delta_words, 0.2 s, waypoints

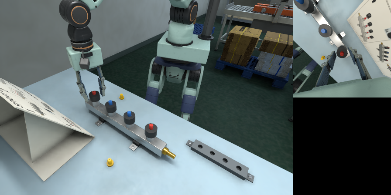R -193 387 494, 1 100 0, -84 1 -54, 52. Base. Camera 496, 2 63 77, 100 -3 0

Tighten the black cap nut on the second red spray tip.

R right 1 near 1 ccw 28 B500500500
